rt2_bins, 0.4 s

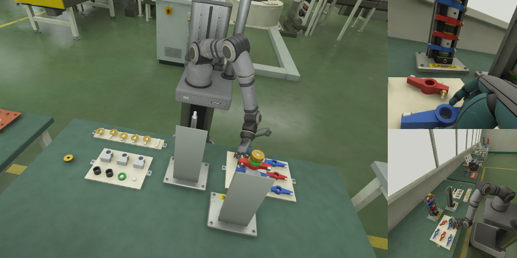R 466 288 22, 44 33 -84, 76 -64 14, 26, tips 14 13 104, 13 66 105, 6 37 62. Base. Camera 1080 92 721, -75 -6 -66, -17 98 10

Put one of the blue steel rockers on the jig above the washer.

0 128 127 127 128 128 128 191 128 134 128 128 128 128 128 128 128 128 128 128
